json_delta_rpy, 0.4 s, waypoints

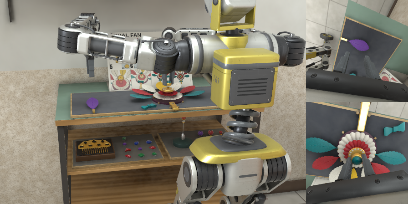R 460 93 93, 0 0 -100, -38 93 0, 27. L 424 432 163, 1 0 -100, 99 10 1, 40. Base. Camera -1064 510 561, 92 -21 -34, -22 -98 1

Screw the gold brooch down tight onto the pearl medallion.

{"right": {"position": {"x": 0.8, "y": -0.1, "z": -7.3}, "rotation": {"roll": 0.0, "pitch": 0.0, "yaw": -0.1}, "grip": 0.18}, "left": {"position": {"x": -0.8, "y": 0.8, "z": -0.3}, "rotation": {"roll": 0.0, "pitch": -0.1, "yaw": -0.7}}, "base": {"forward": 0.2, "left": -0.1, "turn_left": 0.0}}
